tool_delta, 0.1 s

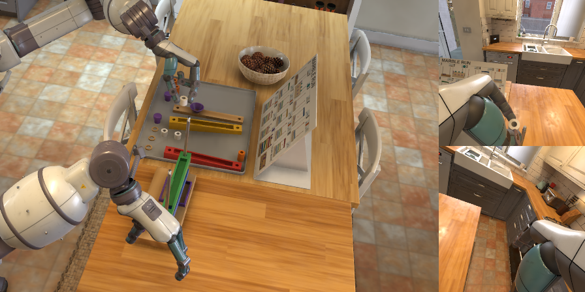R -12 1058 832, 0 100 0, 85 0 -52, 119, tips 21 -14 152, 30 130 154, 6 130 155. L 20 1020 1373, 13 82 -56, -97 0 -23, 7, tips 22 -38 153, 24 -76 155, 9 -55 81. Base. Camera 1345, 8 65 75, 99 -12 0

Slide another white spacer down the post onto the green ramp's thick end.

R499500500500500500500t500500500 L500500500500500500493t501496499i501505499m500501503 B500500500
